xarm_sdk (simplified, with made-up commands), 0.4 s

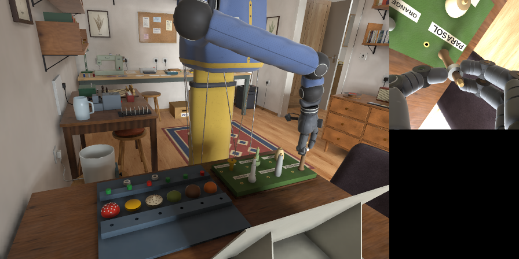R 671 40 878, -11 26 -96, -49 82 28, 16, tips 0 -21 158, 15 18 160, -15 17 160. Base. Camera 1310 -721 1293, -86 35 -36, 37 93 3
arm.set_servo_cartesian([670.8, 39.8, 877.6, 163.6, 2.1, -149.8])
arm.set_gripper_position(89)
arm.move_thumb(0.0, -20.9, 157.7)
arm.move_index(15.2, 17.7, 159.7)
arm.move_middle(-15.2, 17.5, 159.7)
base.move(0.0, 0.0, 0.0)

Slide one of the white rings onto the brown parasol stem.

arm.set_servo_cartesian([670.8, 39.7, 877.7, 163.6, 2.1, -149.8])
arm.set_gripper_position(151)
arm.move_thumb(0.0, -26.9, 157.7)
arm.move_index(15.2, 24.7, 159.7)
arm.move_middle(-15.2, 24.4, 159.8)
base.move(0.0, -0.1, 0.0)
